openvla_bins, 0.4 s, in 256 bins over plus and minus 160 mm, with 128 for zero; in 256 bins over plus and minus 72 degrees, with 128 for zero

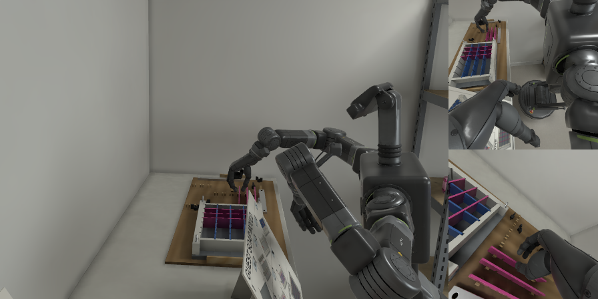R 57 148 1743, -3 97 25, -100 -4 3, 12, tips 15 33 125, 24 60 125, 6 60 125, -10 40 66, -21 39 59. L 256 191 1110, 52 85 4, 14 -4 -99, 96, tips 15 12 123, 21 -106 124, 4 -106 125, -13 -107 122, -28 -104 102. Base. Camera 659, 4 -97 -25

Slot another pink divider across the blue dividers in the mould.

128 131 128 128 128 128 33 128 128 128 128 128 128 128 128 128 128 128 128 128 128 128 128 128 128 128 128 128 255 128 128 128 128 128 128 128 128 128 128 128 128 128 128 128 128 128 128
